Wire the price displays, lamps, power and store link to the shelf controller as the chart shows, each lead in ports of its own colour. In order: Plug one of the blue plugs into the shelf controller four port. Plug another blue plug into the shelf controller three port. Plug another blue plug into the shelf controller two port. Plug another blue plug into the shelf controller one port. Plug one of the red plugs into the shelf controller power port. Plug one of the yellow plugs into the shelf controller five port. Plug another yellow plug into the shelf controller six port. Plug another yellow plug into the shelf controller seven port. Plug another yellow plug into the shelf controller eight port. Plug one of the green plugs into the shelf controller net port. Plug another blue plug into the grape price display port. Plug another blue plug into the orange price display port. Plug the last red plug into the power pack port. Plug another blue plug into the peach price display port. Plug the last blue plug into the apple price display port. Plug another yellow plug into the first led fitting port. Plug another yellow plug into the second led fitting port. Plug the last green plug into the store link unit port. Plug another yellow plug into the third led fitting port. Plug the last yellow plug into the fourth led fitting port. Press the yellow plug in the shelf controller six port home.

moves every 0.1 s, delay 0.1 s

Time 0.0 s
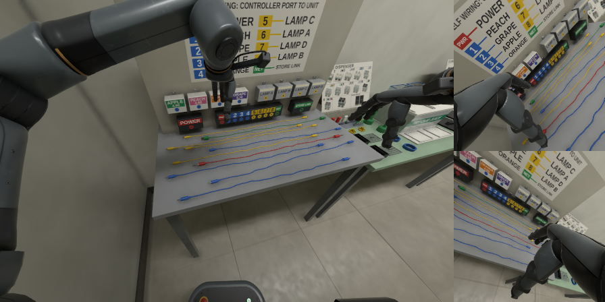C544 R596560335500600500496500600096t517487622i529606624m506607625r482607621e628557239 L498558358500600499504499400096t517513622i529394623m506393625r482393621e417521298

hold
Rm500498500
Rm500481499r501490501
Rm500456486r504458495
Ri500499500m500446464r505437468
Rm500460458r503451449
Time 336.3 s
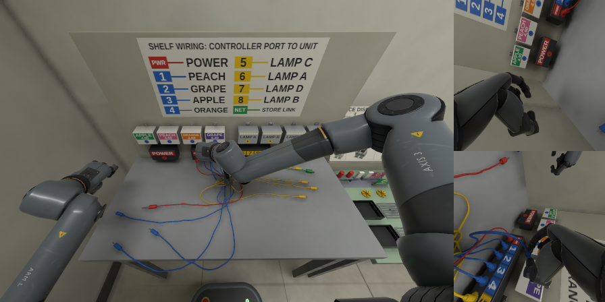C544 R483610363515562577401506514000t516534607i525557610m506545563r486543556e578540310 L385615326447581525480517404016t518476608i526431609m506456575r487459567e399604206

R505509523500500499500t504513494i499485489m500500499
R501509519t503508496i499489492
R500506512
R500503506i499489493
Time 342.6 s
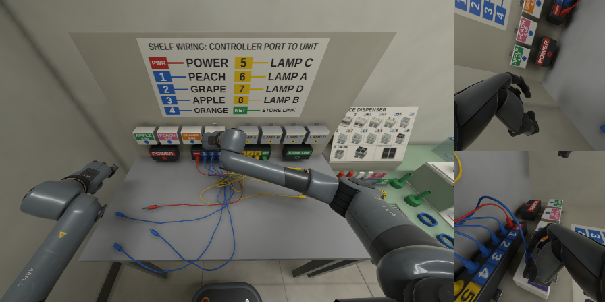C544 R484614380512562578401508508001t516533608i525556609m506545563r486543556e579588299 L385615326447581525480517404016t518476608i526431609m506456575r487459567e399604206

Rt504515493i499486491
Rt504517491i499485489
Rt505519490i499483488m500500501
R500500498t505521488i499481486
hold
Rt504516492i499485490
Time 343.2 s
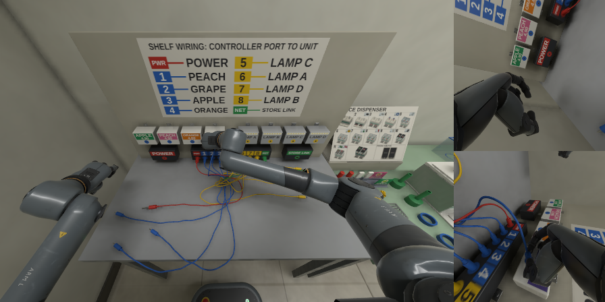C544 R484614380512562578401508508001t516533608i525556609m506545563r486543556e579588299 L385615325447581525480517404016t518476608i526431609m506456575r487459567e399604206

R499500499t502506498i500495497
R499500500t500499500i500501500
Rt500498500
Rt500498500i500502500 L501501500
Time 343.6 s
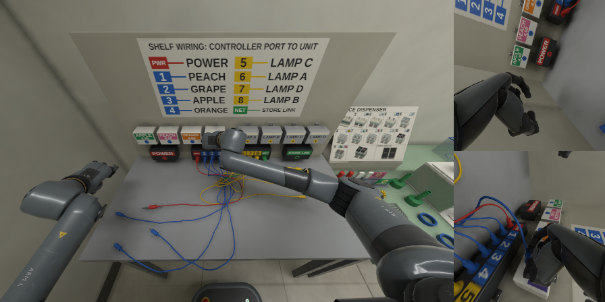C544 R484614380512562578401508508001t516533608i525556609m506545563r486543556e579588299 L385615326447581525480517404016t518476608i526431609m506456575r487459567e399604206

R499498498t500498500i500503500 L509505498
R499494494t501494501i501507500m500499501r500499502 L519510494499500499500
R498488489t501490500i501511500m500499505r500498506 L534517489499500497500
R497482485t501494499m500498507r500497506 L546523486499500496500
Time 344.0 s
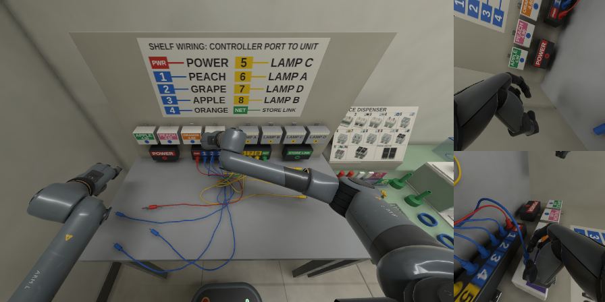C544 R484613378512562578401508508007t516529608i525560609m506545564r486543556e580588299 L390618324447581525480516403016t518476608i526431609m506456575r487459567e401605205

R496475477t501498499m500499507r500498506 L551527484499500496500
R499472471m500500506r500499505 L552528484499499496500
R510476469500503501500 L552528484499499495500
R524484471499507502500t500501500r500500502 L550526485499500495500
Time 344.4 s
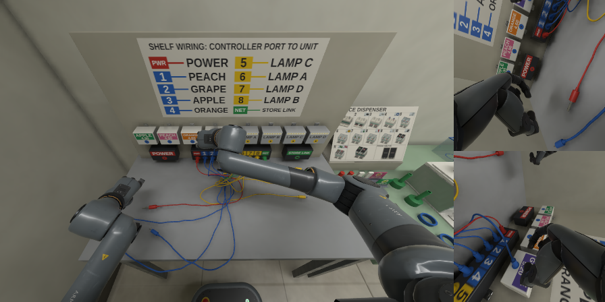C544 R483603369511562578401508508016t517523608i526569609m506543572r487540564e582586299 L411629318452585523482517403016t518476608i526431609m506456575r487459567e413611199

R541495478499512503500m500500501 L539520488
R554505486499515505500 L526513493500500498500
R558511490499516505500 L513507497
R559512491499516505500
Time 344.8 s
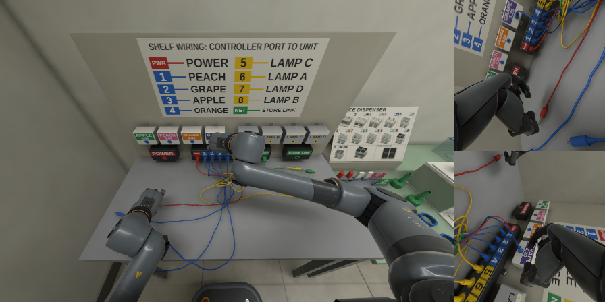C544 R496599360518563575402504521016t517524608i526569609m506543574r487540566e594589290 L428637314456587523483517403016t518476608i526431609m506456575r487459567e424613195

R559511491499517505500
R560511490499517505500
R561511490499517505500
R561511490499517504500
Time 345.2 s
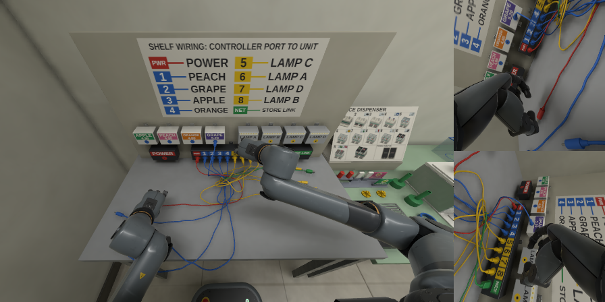C544 R526605355532567567412495546015t517524608i526569609m506543574r487540566e609590271 L430639313457587523483517403016t518476608i526431609m506456575r487459567e424613195

R560511491499516504500
R560511491499516505500e520483457
R560511491499517505500e517483458
R560511490499517504500e511485460 L500500499
